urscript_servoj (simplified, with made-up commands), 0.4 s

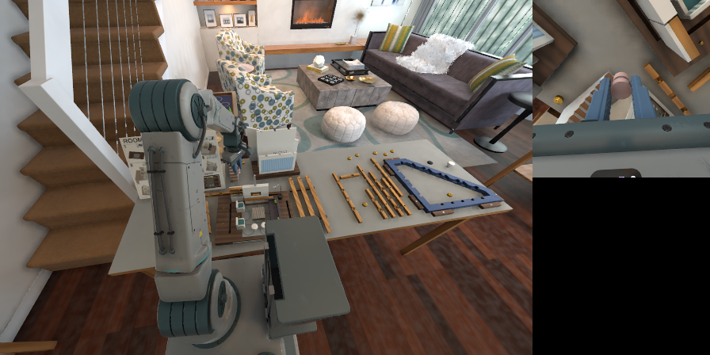R joints 94 32 -7 101 5 48 -67, -23 -509 156, 0 0 -100, 60 80 0, 22. Torso joints 512. Base. Head -97 49. Camera -85 72 741, -8 -66 -75, -99 12 0
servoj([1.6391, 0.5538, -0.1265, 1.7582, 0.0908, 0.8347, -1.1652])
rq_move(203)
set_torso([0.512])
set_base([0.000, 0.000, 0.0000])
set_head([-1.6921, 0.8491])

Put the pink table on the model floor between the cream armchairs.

servoj([1.6398, 0.5537, -0.1261, 1.7582, 0.0916, 0.8349, -1.1661])
rq_move(255)
set_base([0.014, 0.000, 0.0017])
